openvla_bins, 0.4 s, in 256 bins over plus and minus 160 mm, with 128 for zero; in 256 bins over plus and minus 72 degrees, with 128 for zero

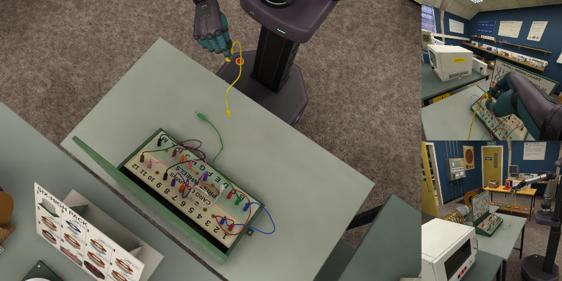R 47 -226 1002, 45 64 63, -18 75 -64, 1, tips 15 36 124, 16 58 125, 7 45 63, -10 43 56, -22 42 51. Base. Camera 2192, -1 -32 -95

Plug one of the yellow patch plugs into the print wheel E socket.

129 179 190 129 133 130 0 128 128 128 128 128 128 128 128 128 128 128 128 128 128 128 128 128 128
